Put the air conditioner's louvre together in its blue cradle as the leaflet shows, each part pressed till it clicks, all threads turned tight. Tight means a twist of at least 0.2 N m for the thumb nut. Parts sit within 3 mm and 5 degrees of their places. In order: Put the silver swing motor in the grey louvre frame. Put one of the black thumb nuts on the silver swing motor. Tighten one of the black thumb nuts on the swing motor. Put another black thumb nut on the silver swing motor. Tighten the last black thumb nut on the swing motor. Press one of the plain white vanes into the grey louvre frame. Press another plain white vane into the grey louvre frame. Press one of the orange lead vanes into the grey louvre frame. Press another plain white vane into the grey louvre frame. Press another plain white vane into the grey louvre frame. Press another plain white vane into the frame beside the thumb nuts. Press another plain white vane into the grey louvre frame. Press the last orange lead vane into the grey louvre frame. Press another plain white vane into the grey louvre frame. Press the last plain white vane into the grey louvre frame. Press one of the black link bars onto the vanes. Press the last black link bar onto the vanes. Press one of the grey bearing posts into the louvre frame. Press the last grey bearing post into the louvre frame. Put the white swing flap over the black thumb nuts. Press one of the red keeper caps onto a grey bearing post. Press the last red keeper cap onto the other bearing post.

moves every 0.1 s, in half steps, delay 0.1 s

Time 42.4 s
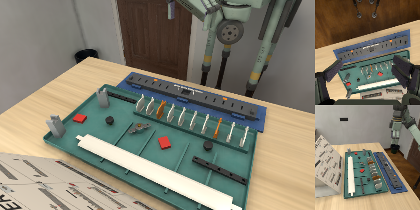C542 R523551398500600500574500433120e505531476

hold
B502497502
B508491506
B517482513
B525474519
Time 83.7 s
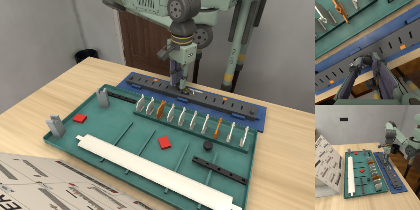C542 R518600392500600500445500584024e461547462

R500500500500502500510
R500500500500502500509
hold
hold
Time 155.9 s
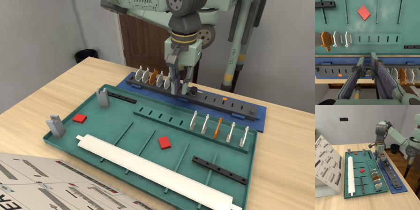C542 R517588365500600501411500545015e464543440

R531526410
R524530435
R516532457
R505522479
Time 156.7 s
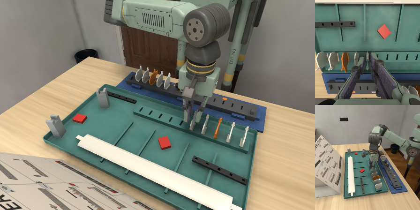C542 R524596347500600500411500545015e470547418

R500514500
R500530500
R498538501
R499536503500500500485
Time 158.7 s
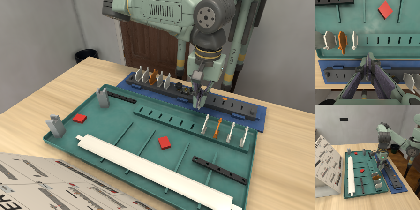C542 R533594365499600499411500545002e468544427

R539500577e484530504
R530508556e486530496
R519514535
R509516518
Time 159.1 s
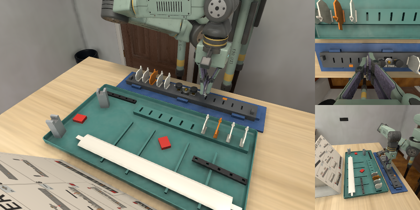C542 R539596378499600500411500545002e465548428

R503516505
hold
hold
R500500500
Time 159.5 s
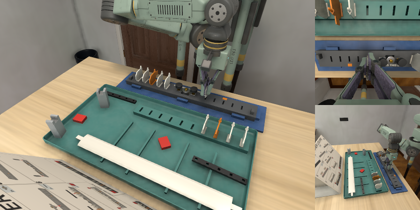C542 R539598378500600500411500545002e465548428

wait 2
R500502500
R500508500
R500512500
R500512500
R503512501
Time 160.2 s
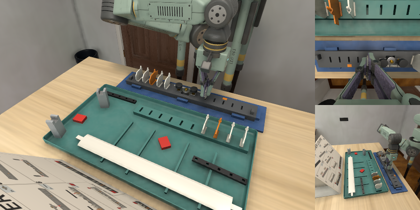C542 R539599378500600500411500546002e465549428

R500512500
R500512500
R500510500
R500510500
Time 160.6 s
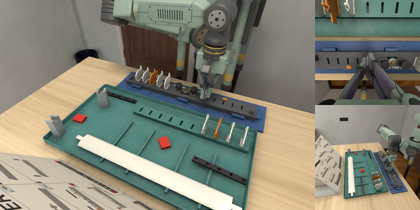C542 R540602378500600500411500545002e465550428

R500512500
R500514500
R500510500
R500506500
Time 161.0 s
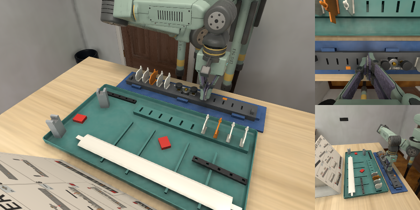C542 R540602378500600500411500545002e465550428

R500502500
R500498500
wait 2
R500498500499500498510
R500498500499500498506
R500498500500500500500
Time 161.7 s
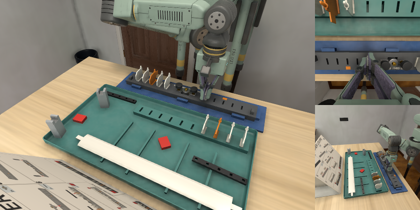C542 R540602378500600499411501545008e464550428

hold
hold
hold
R500478500
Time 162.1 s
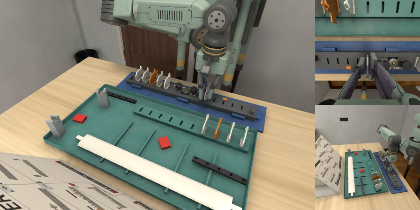C542 R540602378500600500411500545012e465550428

R499458498
R496448488
R495452473
R489462447e514492472
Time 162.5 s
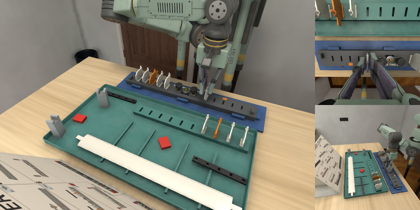C542 R539593377500600499411500546012e466546428

R484476424500500500503e517500459
R479488407
R477500401500500500503
R479512407
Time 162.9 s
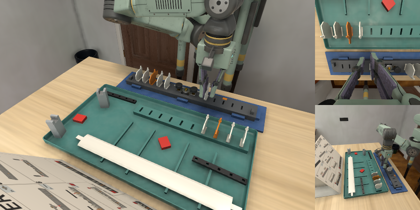C542 R536589363501600500411500546015e469546421

R481522415
R486532435
R490534460
R495522482
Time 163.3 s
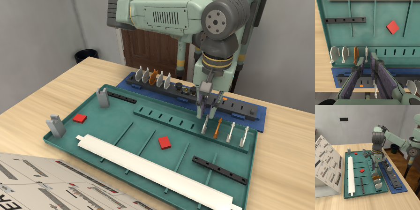C542 R532594345501600501411500545016e473549411

R499508494498500501500
hold
hold
hold
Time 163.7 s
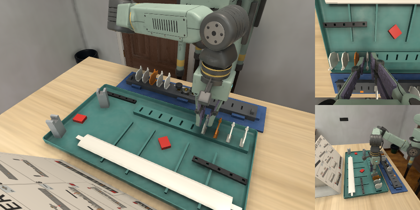C542 R532596343500600500411500545016e473550410

R501516502
R501532502
R500538500
R500534500500500500484
